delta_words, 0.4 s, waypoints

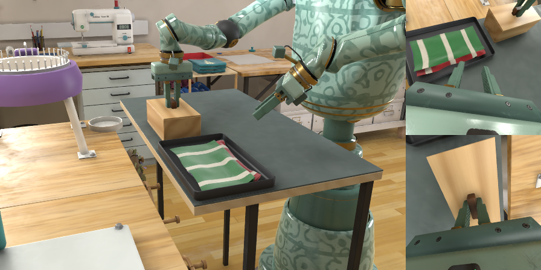R -88 341 1165, -1 100 0, -94 -1 -35, 15. L 143 304 969, -69 71 16, 24 1 97, 39. Base. Camera 427, 0 35 94, 100 -1 0

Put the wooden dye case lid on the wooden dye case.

R right 1 down 2 close 15 L right 0 B500500500
